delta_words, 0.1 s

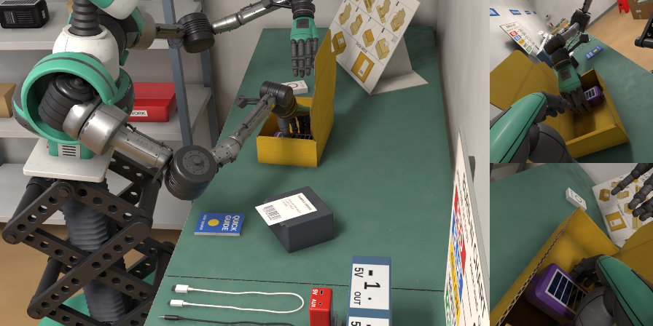R 54 952 1631, 13 99 -2, 29 -2 96, 74, tips 15 2 125, 21 91 125, 4 91 125, -13 91 122, -27 92 108. L 83 829 1824, -3 98 -20, 9 20 98, 96, tips 15 12 123, 21 -106 124, 4 -106 125, -13 -107 121, -28 -101 104. Base. Camera 982, -4 53 85, 100 8 0

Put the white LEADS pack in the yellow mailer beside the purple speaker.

R up 9 open 1t500499500i500501500m500501500r500501500l500501499 L left 1 down 1 away 3t500496501i500508501m500504500r500504500l500503502 B500500500
